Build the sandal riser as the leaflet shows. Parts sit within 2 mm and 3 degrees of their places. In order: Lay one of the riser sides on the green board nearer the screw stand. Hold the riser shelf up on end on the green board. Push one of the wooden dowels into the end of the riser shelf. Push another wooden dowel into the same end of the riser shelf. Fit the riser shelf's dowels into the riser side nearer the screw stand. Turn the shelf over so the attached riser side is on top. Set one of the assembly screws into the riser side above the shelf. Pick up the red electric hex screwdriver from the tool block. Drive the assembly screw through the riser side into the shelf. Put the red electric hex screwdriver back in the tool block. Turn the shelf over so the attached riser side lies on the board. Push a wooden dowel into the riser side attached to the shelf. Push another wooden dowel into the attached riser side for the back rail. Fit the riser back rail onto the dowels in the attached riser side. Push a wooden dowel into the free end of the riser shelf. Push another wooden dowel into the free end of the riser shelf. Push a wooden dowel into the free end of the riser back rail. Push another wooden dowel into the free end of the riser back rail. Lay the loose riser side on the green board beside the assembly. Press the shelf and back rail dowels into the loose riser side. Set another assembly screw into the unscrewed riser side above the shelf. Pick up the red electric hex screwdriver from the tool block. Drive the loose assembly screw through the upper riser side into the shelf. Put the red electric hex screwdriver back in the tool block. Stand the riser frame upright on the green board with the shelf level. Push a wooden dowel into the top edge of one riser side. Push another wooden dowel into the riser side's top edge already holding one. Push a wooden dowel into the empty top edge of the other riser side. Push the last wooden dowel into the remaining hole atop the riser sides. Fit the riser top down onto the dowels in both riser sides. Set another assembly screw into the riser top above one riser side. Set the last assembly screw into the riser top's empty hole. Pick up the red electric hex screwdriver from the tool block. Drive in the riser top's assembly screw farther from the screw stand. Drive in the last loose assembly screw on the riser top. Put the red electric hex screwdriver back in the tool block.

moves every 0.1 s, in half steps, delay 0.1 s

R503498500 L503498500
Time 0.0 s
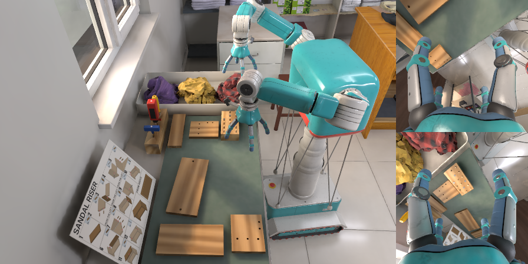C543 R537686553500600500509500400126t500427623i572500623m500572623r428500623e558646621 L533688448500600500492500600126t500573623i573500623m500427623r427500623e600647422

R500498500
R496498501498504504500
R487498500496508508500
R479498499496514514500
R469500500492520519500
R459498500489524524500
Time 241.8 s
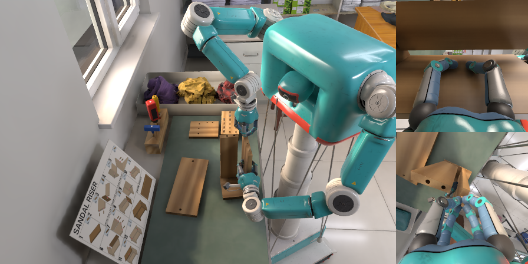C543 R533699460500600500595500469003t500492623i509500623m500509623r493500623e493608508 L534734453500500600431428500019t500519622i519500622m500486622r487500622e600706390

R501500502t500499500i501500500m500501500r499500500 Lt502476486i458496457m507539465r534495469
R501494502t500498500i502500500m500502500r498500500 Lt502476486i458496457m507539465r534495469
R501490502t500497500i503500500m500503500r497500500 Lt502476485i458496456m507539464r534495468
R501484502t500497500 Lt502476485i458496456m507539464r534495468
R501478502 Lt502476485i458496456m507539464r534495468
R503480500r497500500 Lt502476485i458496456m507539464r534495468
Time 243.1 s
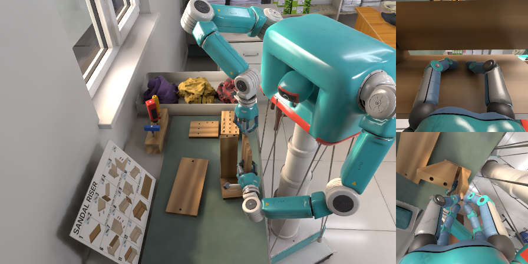C543 R533694460500600500595500469012t500487623i513500623m500513623r487500624e494605509 L534734453500500600431428500019t500519622i519500622m500486622r487500622e600706389

Lt502476485i458496456m507539465r534495469
Rt500505500i494500500m500495500r506500499 Lt502476485i458496456m507539464r534495468
R501496502t500505500i494500500m500495500r507500499 Lt502476485i458496456m507539464r534495468
Rt500505500m500494500 Lt502476486i458496457m507539465r534495469
Rt500503498i495500497m500495497r506500497 Lt502476485i458496456m507539465r534495469
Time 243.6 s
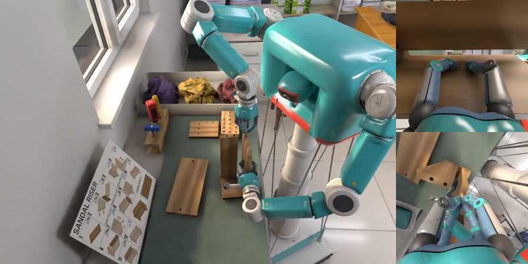C543 R533694460500600500595500469002t500493624i508500625m500508624r492500625e494605509 L534734453500500600431428500019t500519622i519500622m500486622r487500622e600706389

R503500500t500506496i491500495m500491495r509500495 Lt502476485i458496456m507539465r534495469
R503502500t500507496i490500495m500491495r510500495 Lt502476485i458496456m507539465r534495469
R501510502t500506497 Lt502476485i458496456m507539465r534495469
R503520503t500506498i491500496r509500496 Lt502476485i458496456m507539465r534495469
R504532505 Lt502476485i458496456m507539465r534495469
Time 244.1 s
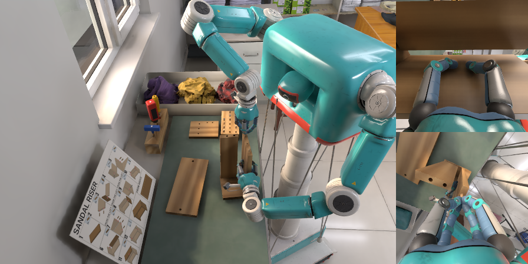C543 R533696460500600500595500469000t500493624i507500624m500507624r494500624e493606509 L534734453500500600431428500019t500519622i519500622m500486622r487500622e600706389

R502546509t500508496i488500493m500490495r511500494 Lt502476485i458496456m507539465r534495469
R502548509 Lt502476485i458496456m507539465r534495469
R500544510t500509495i487500493m500488494r513500493 Lt502476485i458496456m507539465r534495469
R500534510r514500493e500518490 Lt502476485i458496456m507539465r534495469
R501520507 Lt502476485i458496456m507539465r534495469
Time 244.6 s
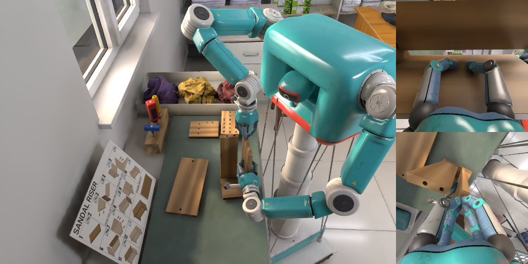C543 R533701460500600499595500469000t500493624i506500624m500507624r493500624e493610508 L534734453500500600431428500019t500519622i519500622m500486622r487500622e600706390

R500498500500500500500 Lt502476485i458496456m507539465r534495469
Lt502476485i458496456m507539464r534495469
Rt500509495i486500492m500486492r515500492 Lt502476485i458496456m507539464r534495469
Rt500507497i488500494m500490495r511500494 Lt502476485i458496456m507539464r534495469
Lt502476485i458496456m507539464r534495469
R500504503t500506497i490500494m500491495r510500494 Lt502476485i458496456m507539464r534495469
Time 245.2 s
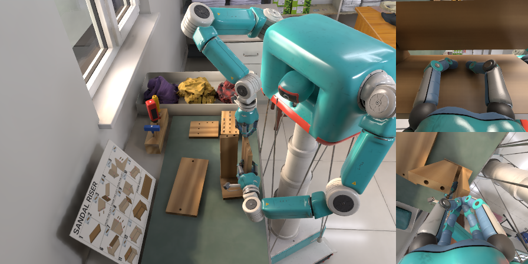C543 R533700460500600498595500469000t500494624i506500624m500505624r493500625e493608508 L534734453500500600431428500019t500519622i519500622m500486622r487500622e600706389

R501500502t500500498i497500497m500498497r503500496 Lt502476485i458496456m507539464r534495469
R500494500t500493499i506500499m500507499r495500498 Lt502476485i458496456m507539464r534495469
R500486500t500491499i509500499m500510499r491500498 Lt502476485i458496456m507539464r534495469
R501478502t500492500m500509500r492500499 Lt502476485i458496456m507539464r534495469
R501480502 Lt502476485i458496456m507539464r534495469
R501486502r497500501 Lt502476485i458496456m507539464r534495469
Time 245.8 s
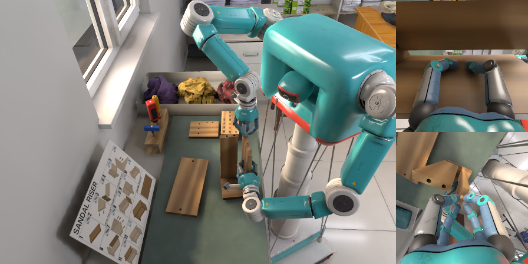C543 R533697460500600499595500469015t500485623i514500623m500514623r486500622e493607508 L534734453500500600431428500019t500519622i519500622m500486622r487500622e600706390

Lt502476485i458496456m507539464r534495469
Lt502476485i458496456m507539464r534495469
Lt502476485i458496456m507539464r534495469
Lt502476485i458496456m507539464r534495469
R498496507 Lt502476485i458496456m507539464r534495469
R491492520502502496500 Lt502476485i458496456m507539464r534495469
R479492543504502492500 Lt502476485i458496456m507539464r534495469
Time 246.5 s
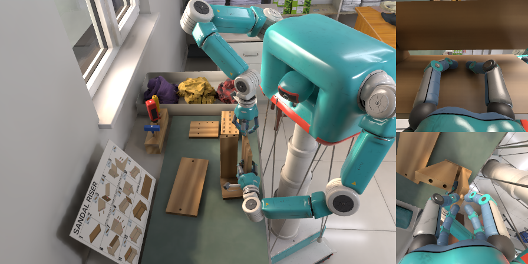C543 R533696461500600499595500469018t500484623i515500623m500516623r484500623e493606510 L534734453500500600431428500019t500519622i519500622m500486622r487500622e600706390

R462496570505502488500 Lt502476485i458496456m507539464r534495469
R450510587504504486500 Lt502476485i458496456m507539464r534495469
R445530597504504486500 Lt502476485i458496456m507539464r534495469
R448548597504502489500 Lt502476485i458496456m507539464r534495469
R451562595504502492500e489536591 Lt502476485i458496456m507539464r534495469
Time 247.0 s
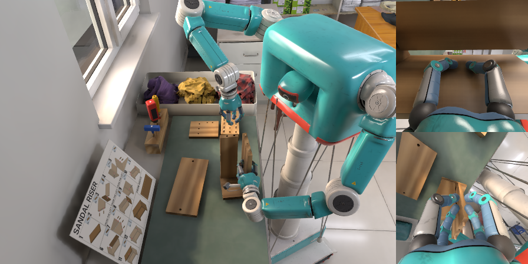C543 R521700482512599502593490465018t500484623i515500623m500516623r484500623e486609533 L534734453500500600431428500019t500519622i519500622m500486622r487500622e600706389

R459572593 Lt502476485i458496456m507539464r534495469
R467576592 Lt502476485i458496456m507539464r534495469
R475578593501500502500 Lt502476485i458496456m507539464r534495469
R482580592501500504500 Lt502476485i458496456m507539464r534495469
R493580593499498506500 Lt502476485i458496456m507539464r534495469
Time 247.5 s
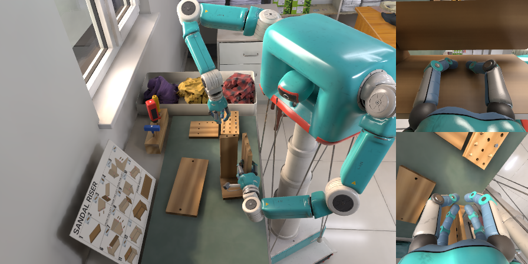C543 R511720507514599504593488465018t500484623i515500623m500516623r484500623e485620556 L534734453500500600431428500019t500519622i519500622m500486622r487500622e600705390

R506576596498498507500 Lt502476485i458496456m507539464r534495469
R519572599498498510500 Lt502476485i458496456m507539464r534495469
R533564600499496511500 Lt502476485i458496456m507539464r534495469
R543556597496496511500 Lt502476485i458496456m507539464r534495469
R552544592496498511500e550542586 Lt502476485i458496456m507539464r534495469
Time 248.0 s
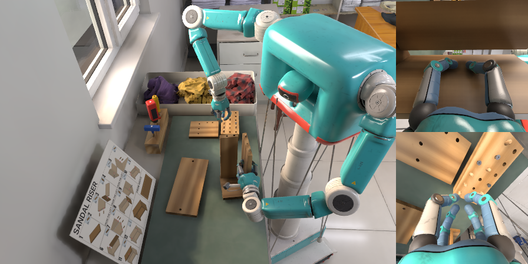C543 R515740533507600503594495467018t500484623i515500623m500516623r484500623e490633574 L534734453500500600431428500019t500519622i519500622m500486622r487500622e600705390

R550532578498498510500e552538576 Lt502476485i458496456m507539464r534495469
R539520554499498508500e537524552 Lt502476485i458496456m507539464r534495469
R523510531499498506500e520510528 Lt502476485i458496456m507539464r534495469
R510502512 Lt502476485i458496456m507539464r534495469
Lt502476485i458496456m507539464r534495469
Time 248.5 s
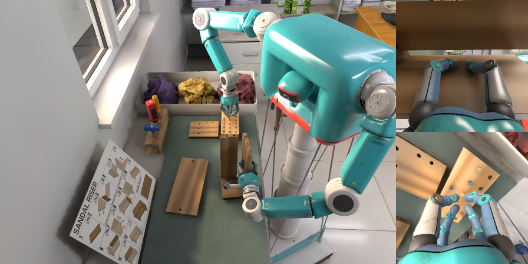C543 R524747548500600501595500468018t500484623i515500623m500516623r484500623e501641590 L534734453500500600431428500019t500519622i519500622m500486622r487500622e600706390

Lt502476485i458496456m507539464r534495469
Lt502476485i458496456m507539464r534495469
R500500500 Lt502476485i458496456m507539464r534495469
R502508499 Lt502476485i458496456m507539464r534495469
R503516500497500500500 Lt502476485i458496456m507539464r534495469
R503522500 Lt502476485i458496456m507539464r534495469
R503526500 Lt502476485i458496456m507539464r534495469
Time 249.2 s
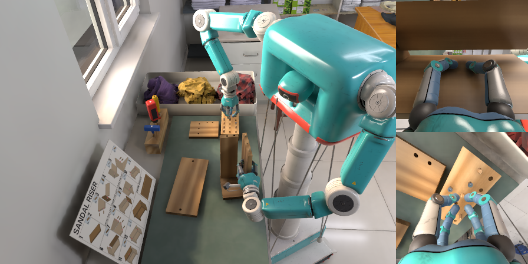C543 R525750548500600500595500468018t500484623i515500623m500516623r484500623e501642590 L534734453500500600431428500019t500519622i519500622m500486622r487500622e600706390

R503524500 Lt502476485i458496456m507539464r534495469
R501516502 Lt502476485i458496456m507539464r534495469
R501510502 Lt502476485i458496456m507539464r534495469
R500506500 Lt502476485i458496456m507539464r534495469
Lt502476485i458496456m507539464r534495469
